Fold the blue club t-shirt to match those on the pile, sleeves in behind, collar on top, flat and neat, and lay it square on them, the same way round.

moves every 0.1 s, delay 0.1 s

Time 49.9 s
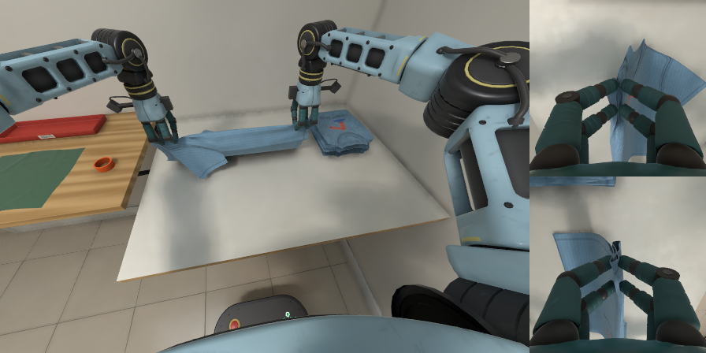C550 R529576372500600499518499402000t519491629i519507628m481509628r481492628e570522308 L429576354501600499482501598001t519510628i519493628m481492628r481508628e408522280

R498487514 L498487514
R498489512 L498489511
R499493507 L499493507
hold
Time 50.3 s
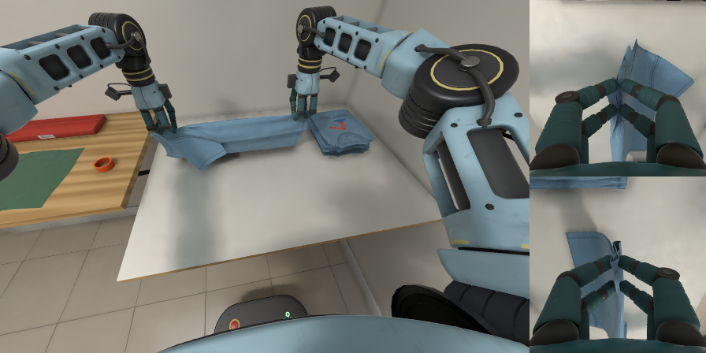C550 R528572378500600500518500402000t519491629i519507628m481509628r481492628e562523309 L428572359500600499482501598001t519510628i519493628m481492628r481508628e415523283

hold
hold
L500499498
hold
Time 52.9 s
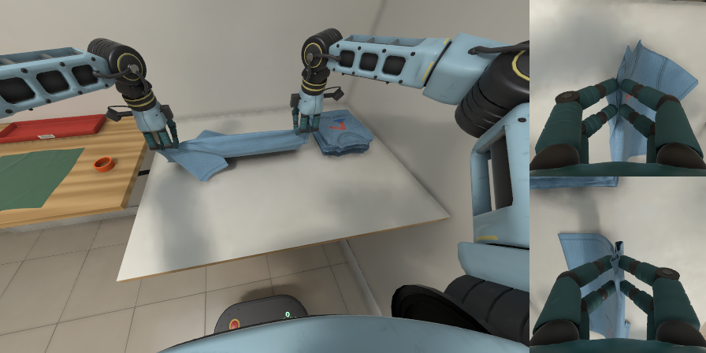C550 R530580368499599512518512402000t519491629i519507628m481509628r481492628e580520304 L429580349497599511482488598001t519510628i519493628m481492628r481509628e401519273

R504519475507500502500 L504518475507500501500
R505519475507500502500 L504519474507500501500r500465473
R505520474507500501500 L504520474507500501500
R504520474508500501500 L505521474508500501500i500534474
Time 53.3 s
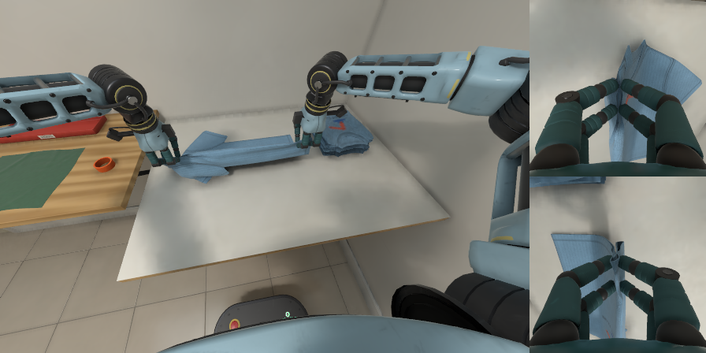C550 R531586360497598520518520404000t519490629i519507628m481509628r481492628e589519300 L431586341496598520482480596001t519510629i519493627m481493628r481509628e394519267

R504521473508500502500 L505521474508500501500
R504521473508500502500e522514490 L505521473508500501500e482514484
R504521474508500502500t500526484e522516490 L504521473508500501500
R504521474509500502500e521519491 L504521474509501501500e483519484
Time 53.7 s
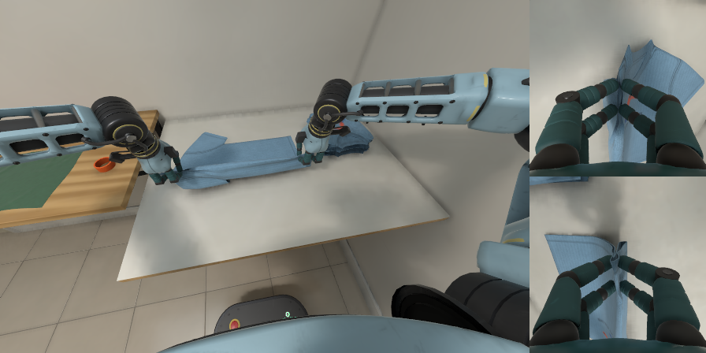C550 R533594352495595530517530406000t519490629i519506627m481508628r481492628e597521296 L432593333495595529482470594001t519511629i519493627m481493628r481509628e388521261

R504521474509500501500e520520490 L504521474509501501500e484520485
R504521474509500501500e518520490 L504521474509500501500e486519487
R504520475509500502500e517521490 L505521475509500501500e486521487
R504519476509500502500e516522490 L504520476509500501500e488523488
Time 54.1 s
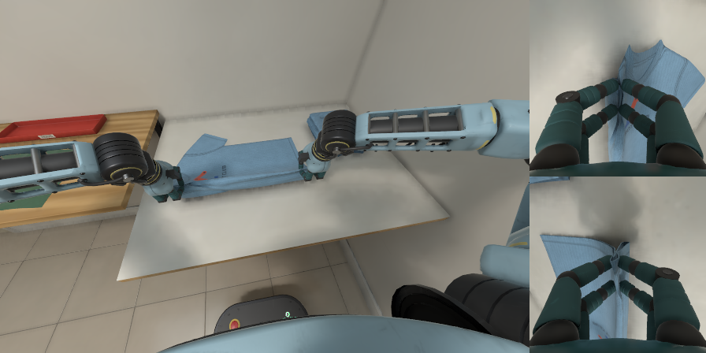C550 R534601344494592540517540410000t519490629i519506627m481508628r481492628e604528292 L433601325493592539483460590001t519511629i519493627m481493627r481509628e382527255

R504518476509500502500e515521490 L504518476509500502500
R504517476508500501500e512521491 L504517476508500502500
R504515477507500501500e512521490 L504515477508500501500e493518490
R503513478506500501500r500536472 L504513478507500501500e493519490
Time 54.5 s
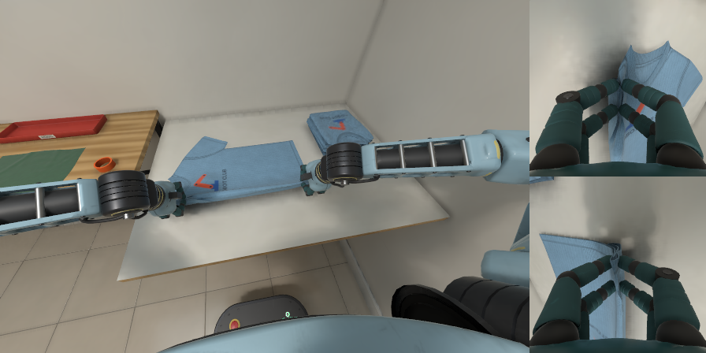C550 R535607337492587548516549414000t519490629i519506627m481508628r481492628e609535289 L435607318492587548484451586001t519511629i519494627m481493627r481509628e379534252

R503512479506500501500 L504511480506500501500t500474484e495518492
R503510481505500501500 L503509483
R503509483504500501500 L502507487503500500500
R502506488
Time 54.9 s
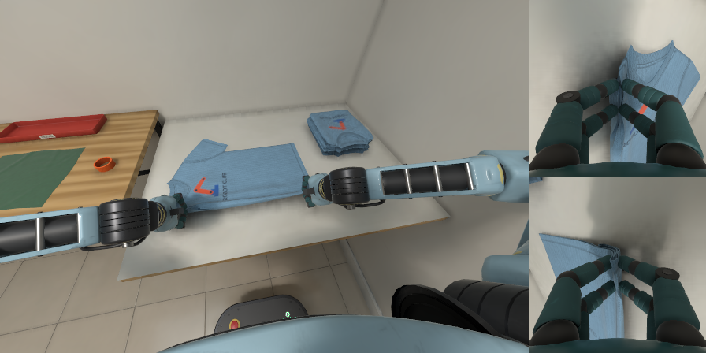C550 R536611330491584554515555418000t519490629i519506627m481508628r481492629e612540286 L436610312491584554485446583001t519511629i519494627m481493627r481509628e377539249

hold
hold
hold
hold
hold
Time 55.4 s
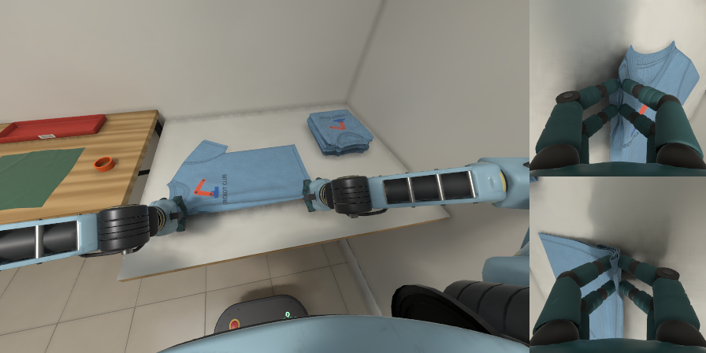C550 R537612328491583555515556418000t519490629i519506627m481508628r481492629e613542285 L436611311491583554485445582001t519511629i519494627m481493627r481509628e376540248

hold
hold
L500499500
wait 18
Rt500522487i500471479m500469478r500532477 Lt500478487i500529479m500529479r500468477
R500499499t500508495i500488493m500486492r500514491 L500499499499500500500t500492496i500512494m500512494r500485492
R500498499499500500500t500492501i500510502m500508501r500492501 Lt500507501i500490502m500491502r500507501
Rt500487502i500517504m500515503r500485503 L500498499499500500500t500512502i500483504m500484504r500514503
R501498499498500499500t500485502i500519504m500517503r500483503 L500498500499500500500t500513502i500481504m500481504r500516503
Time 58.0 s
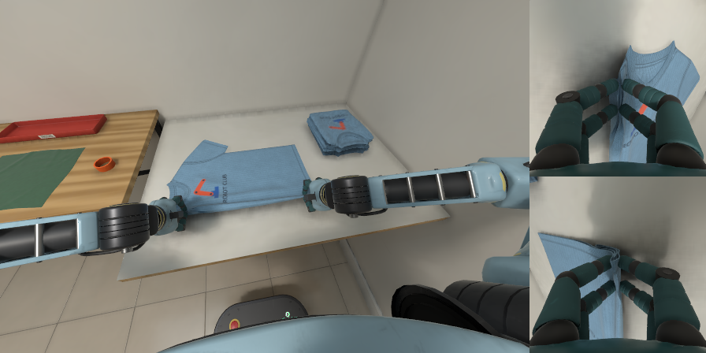C550 R537612328491583555515556418002t519489629i519507627m481509628r481491628e613542285 L436611311491584554484446582003t519512629i519493628m481492628r481510629e377540248

Rt500491501i500513502m500512502r500488502 L500498500498500500500t500508501i500488502m500488502r500511502
R500498499498499499500t500498501i500505501m500504501r500496501 Lt500502501i500495501m500495501r500504501
Rt500501500i500501500 Li500499500
R500499500498500500500r500501500 L501499499499500500500t500499500i500501500m500501500
